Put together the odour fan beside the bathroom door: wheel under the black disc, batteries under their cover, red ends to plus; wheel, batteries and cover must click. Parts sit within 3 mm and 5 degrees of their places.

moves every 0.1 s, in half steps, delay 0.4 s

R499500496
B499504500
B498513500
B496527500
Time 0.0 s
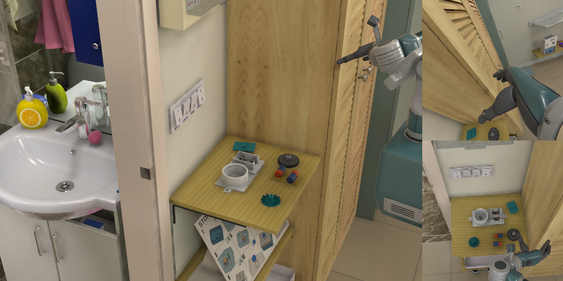C532 R600686660437550559569502572096t515488623i521606624m504606625r487607622l472604602e684652647

B493541500
B491552500
B490560500
B490563500
R503500503 B490564500
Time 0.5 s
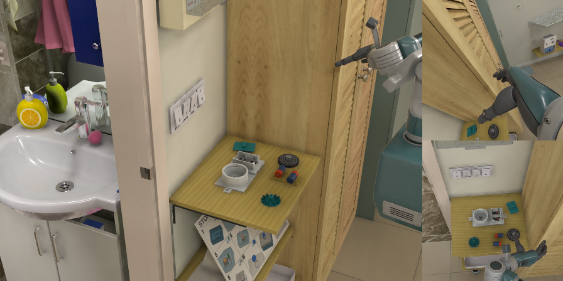C532 R596686651437550559569502572096t515488623i521606624m504606625r487607622l472604602e679652637

B491560500
B491554500
B493545500
B494535500
B497522499
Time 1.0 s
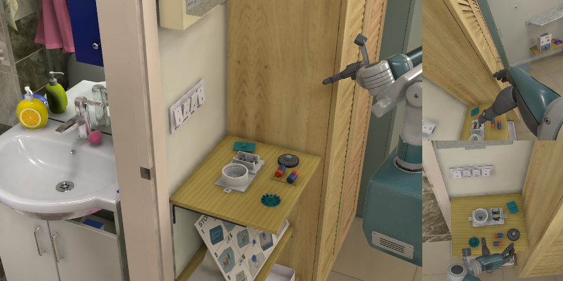C532 R583686621437550559569502572096t515488623i521606624m504606625r487607622l472604602e666652609

hold
hold
hold
hold
hold
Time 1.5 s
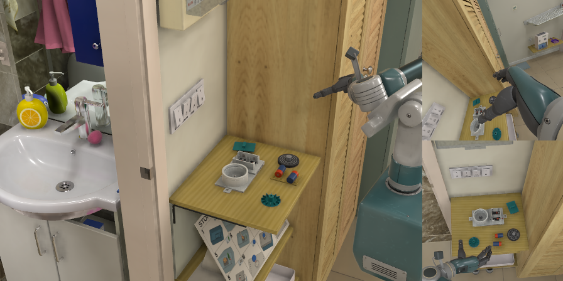C532 R576686605437550560570502572096t515488623i521606624m504606625r487607622l472604602e660653594

hold
hold
hold
hold
hold
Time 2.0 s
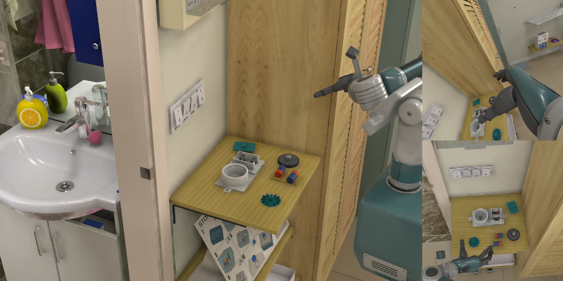C532 R576686607437550559569502572096t515488623i521606624m504606625r487607622l472604602e660652594

hold
Rm500498500
Ri498500500m500481499r500489501l500498501
Ri496500500m500456485r500458494l502476507
Ri495500500m502445462r502437467l506446496
Rm502459456r503449447l507439468
Ri498500500m502482469r502476456l504462454
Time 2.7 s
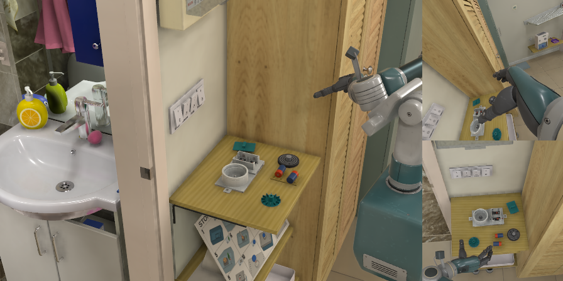C532 R576686607437550559569502572096t515488623i521606624m504601625r487604622l472604603e660652594

Rr501496479l502489463
Rm500499493l501500486
Rr500501495l501500495
Rr500501496
R503500501
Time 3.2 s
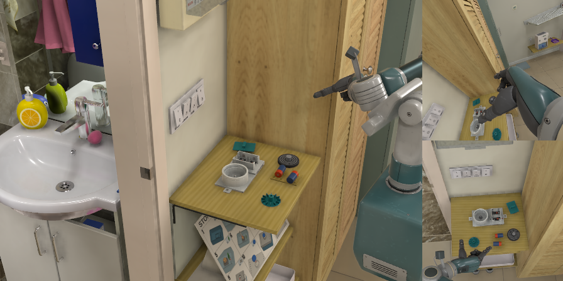C532 R576686607437550559569502572071t515488623i516605624m506544579r490539571l478539565e660652594

R505498507498502501500l500500499
R509498514497502499500e519512506
R514498520496502500500e525516505
R520500525496502500500e531522510
R523502532493504498500e535526513
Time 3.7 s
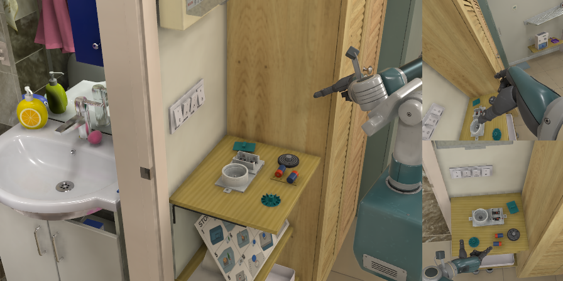C532 R577686608437550559570502572072t515488623i516605624m506544575r490540566l479539560e660653595

R527504537493504498500e537532514
R528506541491502499500e542538516
R531510544490502497500e546544519
R534516547488500496500e544550522
R533522550486498497500e545558524
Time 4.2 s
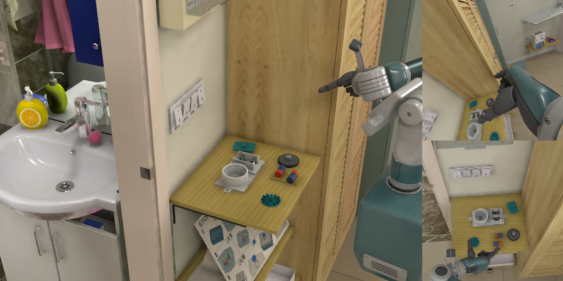C532 R582686616439554558572505570072t515488623i516605624m506544575r490540566l479539560e668658597

R532530552483496495500e544564526
R528538552483494494500e539568530
R522546549483490494500e533574532
R517554545483486494500e528580536
R509560541482482492500e523582538
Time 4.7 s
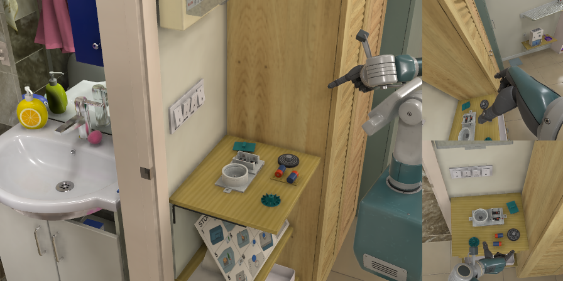C532 R591692628440562550571512570072t515488623i516606624m506544575r490540566l479539560e679672602

R499566537484478491500e513586542
R486572531483474489500e503584544
R472574523485468488500e491584546
R461574515487464488500e483582547
R451574505491460486500e472576546
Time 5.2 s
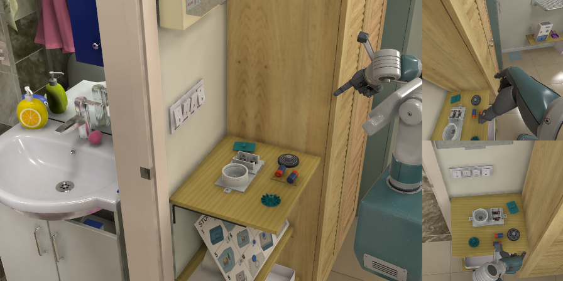C532 R595706640438573530561520577072t515488623i516606624m506544575r490540566l479539560e686692611

R441572496493456486500e465568545
R433570486496454484500e458556543
R428566478498450484500e449546542
R425562470502448482500e444540538
R423556465506446483500
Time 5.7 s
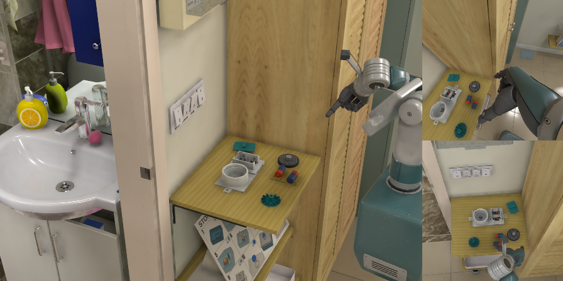C532 R584726643442582501534524591072t515488623i516606624m506544575r490540566l479539560e680712624

R425550458510446481500
R427544452514446480500e427520533
R431538451518446480500
R438532453521448482500e437482521
R445536454520450480500
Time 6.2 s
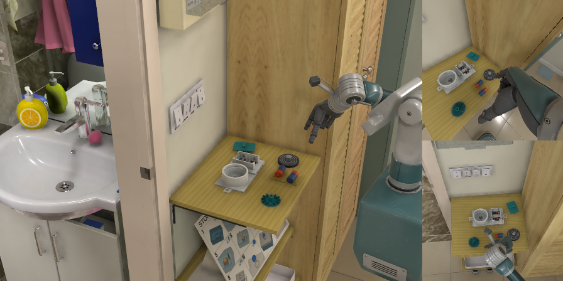C532 R566742635461590480492518598072t515488623i516606624m506544575r490540566l479539560e661726636

R451528459525452480500
R458528460525454480500
R462522465525458480500
R470518471525462482500
R474516476525464482500
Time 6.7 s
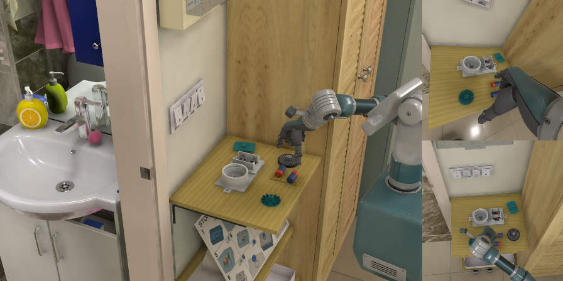C532 R550752624487598485450506586072t515488623i516606624m506544575r490540566l479539560e642726642

R480514480523468483500
R482512485522472485500
R486510490520476486500
R491506493519480487500
R493504494515484490500
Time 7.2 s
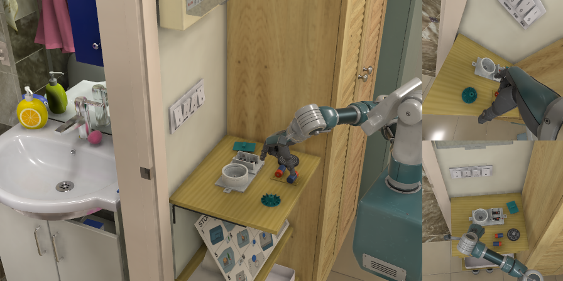C532 R543757618506600507424500565072t515488623i516606624m506544575r490540566l479539560e627727643

R493504494512488493500
R496502495511490494500
R497500497507494495500
Re516382498
R501500497e522332490
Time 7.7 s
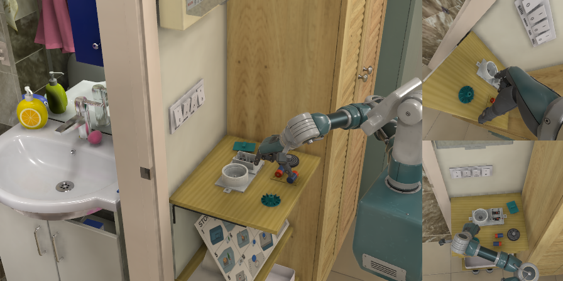C532 R540759618514596524414500551072t515488623i516606624m506544575r490540566l479539560e620727643

hold
hold
hold
R499512498t500506501i500495501
R501524497t500511501i500489501
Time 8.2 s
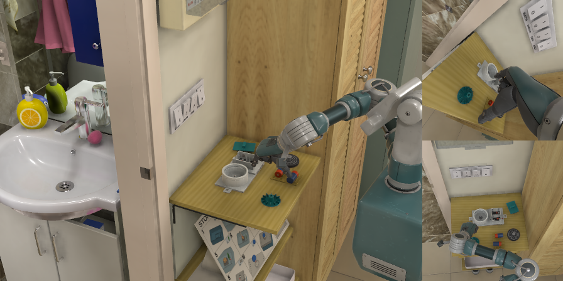C532 R540759617515595527412500548072t515488623i516606624m506544575r490540566l479539560e621707642

R503546497t500511501i500489501
R503564497t500512500i500488500
R503570497t500513500i500487500
R503562497t500513500i500487500
R501546497t500513500i500487500
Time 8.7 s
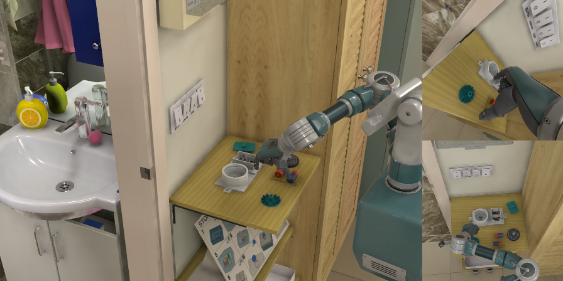C532 R540765618515595527413500549056t515498624i516595625m506544575r490540566l479539560e621708642

R501528497t500512500i500488500
R501514497t500510500i500489500
R500506496t500508500i500496500
Rt500502500i499496500
Rt500503500
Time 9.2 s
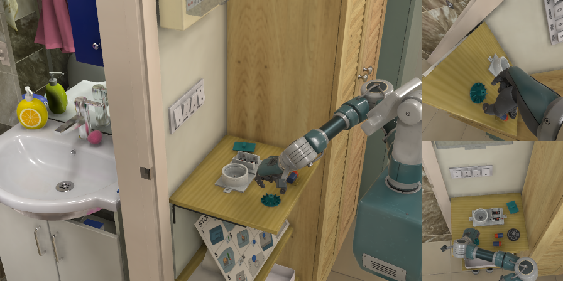C532 R541779618515595527413500549028t515516624i516576625m506543575r490540566l479539560e619715643

Rt500503499i500496499m500500499
Rt501512497i502488497m500500497r500500497l500500498
Rt500501500i500498500m501500500r500500499l500500499
Rt500506499i500494499m500500499r500500499l500501499
Rt499495502i498506502m500500502r500500502l500500501
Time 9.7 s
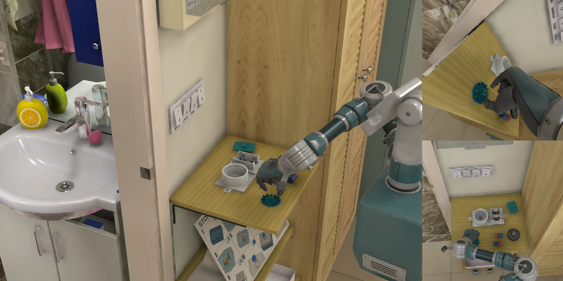C532 R541780617515595527413500549017t515524624i515569625m506543574r490540566l479539560e619715643

Ri499505501r500500501
hold
R500498496t500498500
hold
hold
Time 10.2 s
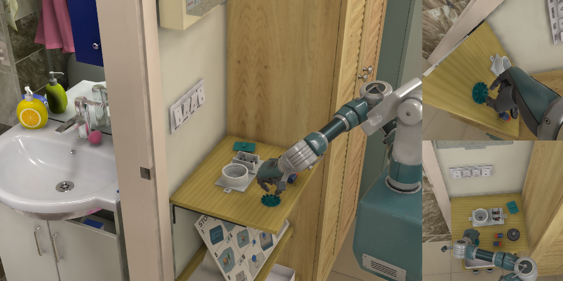C532 R541780617515595527413500549013t515527624i515567625m506543574r490540566l479539559e619715643

hold
R499504498
R499510496498500501500
R499516496
R499516498t500503500i500497500
R499514498t500505500i500495500
R501512497501498502500t500505500i500495500
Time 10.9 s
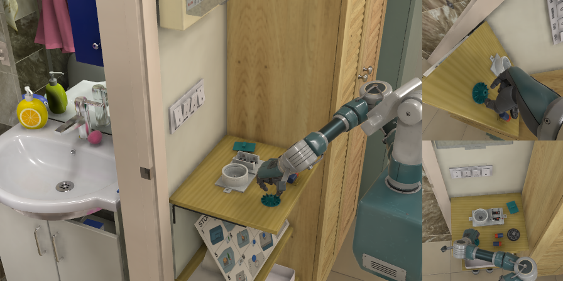C532 R540780617515595526413500549016t515525624i515569625m506543574r490540566l479539560e619715643

R501510497t500505500i500495500
R501506497500500500500t500504500i500495500
Rt500504500i501495500
Rt500504500i501494500
Rt500502499i500496499
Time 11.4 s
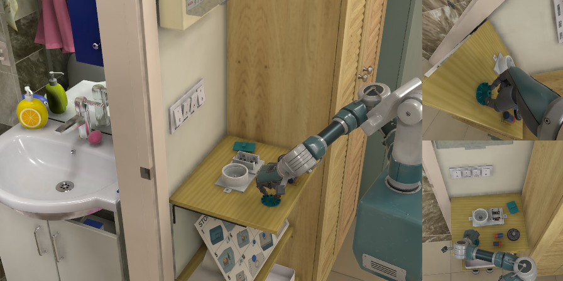C532 R540784617514596526412500548009t515530624i515564626m506543574r490540566l479539560e619717643

Rt501508497i501491497m500500498r500501498l500500499
R501498497t501514495i502486495m500500497r500500497l501500497
R499484498t502516495i503486495m500500497r500500497
R494468502t502517495i503485495m500500497r500500497l501501497
R480448516500504500500t502516495m500500497r500500497l501501497e499470496
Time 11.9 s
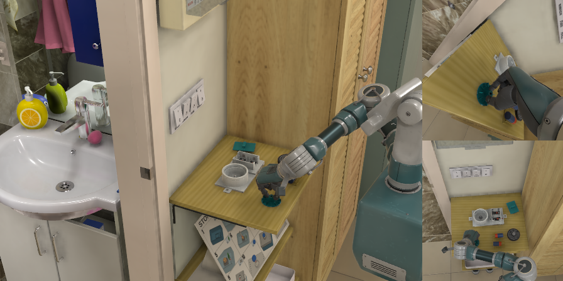C532 R540785617514596526413500549004t515532625i516559626m506543574r490540566l478539560e618718643

R464436535500506500500i502485494m500500497r500500497
R443440553502508499500m500500497r500500497l500500498
R428456565502510499500
R420474572502510499500m500500497r500501497l500500498
R423488573502510499500
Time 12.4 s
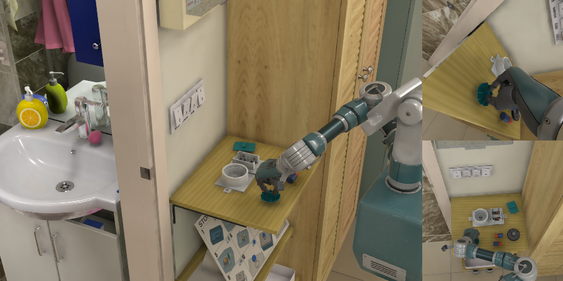C532 R537777620515596525413500550002t515534624i517559626m506544570r490540561l479540555e618712642

R433506565502510499500m500500497l500501498
R447518552503508501500
R466524530503504501500t503515495m500501498r499501499l500501499
R485522512
R498516501
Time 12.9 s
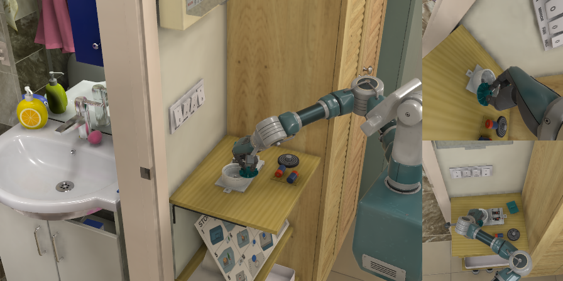C532 R519769638518595524418501557002t515534624i517559626m506544566r490541557l479540552e607710640

Rm500501499r500502499l500501500
R501502497
hold
hold
hold
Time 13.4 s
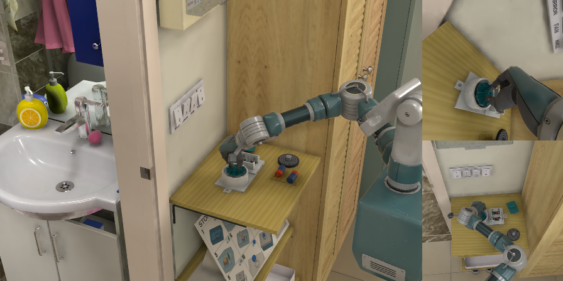C532 R512774644519595524420501560003t516534624i517559625m506545563r490542556l478541551e603713639

R501502497
R499506498501502502500
R499510498
R497510499501500502500
R499510498
R499510498
